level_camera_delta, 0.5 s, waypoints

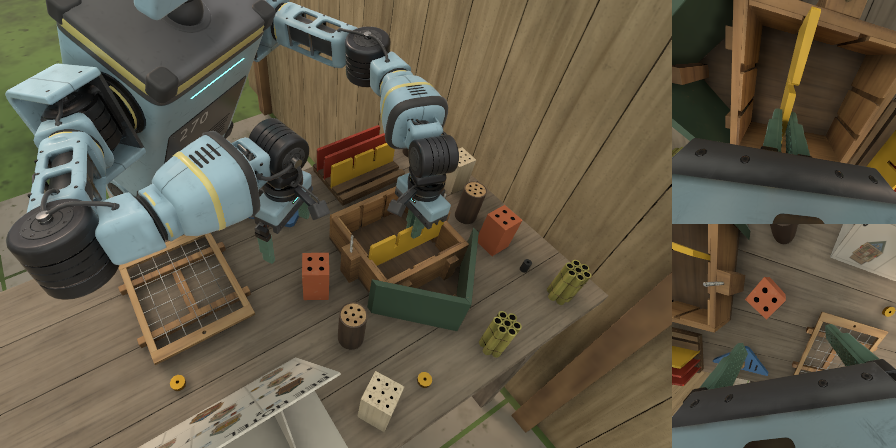R -76 652 508, 0 100 0, -48 0 -88, 110. L 185 734 588, 0 100 0, -51 0 86, 7. Base. Camera 1651, 2 77 63, 100 -2 0

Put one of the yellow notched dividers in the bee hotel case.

R500500500 L500539500500500499493 B500500500
